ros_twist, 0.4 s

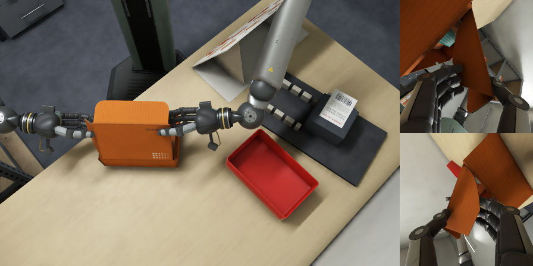R 555 -22 958, -1 98 -20, -61 -17 -77, 48, tips 0 -40 146, 23 26 146, 0 26 147, -23 26 147. L 535 201 975, 10 -97 -21, 69 -8 72, 51, tips 0 51 145, 23 -17 145, 0 -18 145, -23 -10 143. Base. Camera 877 317 1838, -35 -3 -94, -6 100 -1

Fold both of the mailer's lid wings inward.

right_twist: {linear: {x: 0.002, y: -0.014, z: 0.005}, angular: {x: 0.00, y: 0.00, z: 0.00}}
right_gripper: {position: 0.032}
right_thumb: {thumb_x: 0.000, thumb_y: -0.035, thumb_z: 0.004}
right_index: {index_x: 0.000, index_y: -0.016, index_z: -0.002}
right_middle: {middle_x: 0.000, middle_y: -0.015, middle_z: -0.004}
right_ring: {ring_x: 0.000, ring_y: -0.016, ring_z: -0.005}
left_twist: {linear: {x: 0.008, y: 0.002, z: 0.014}, angular: {x: -0.03, y: 0.15, z: -0.02}}
left_gripper: {position: 0.034}
left_thumb: {thumb_x: 0.000, thumb_y: 0.000, thumb_z: 0.000}
left_index: {index_x: 0.000, index_y: 0.000, index_z: 0.000}
left_middle: {middle_x: 0.000, middle_y: 0.000, middle_z: 0.000}
left_ring: {ring_x: 0.000, ring_y: 0.000, ring_z: 0.000}
cmd_vel: {linear: {x: 0.000, y: 0.000}, angular: {z: 0.000}}
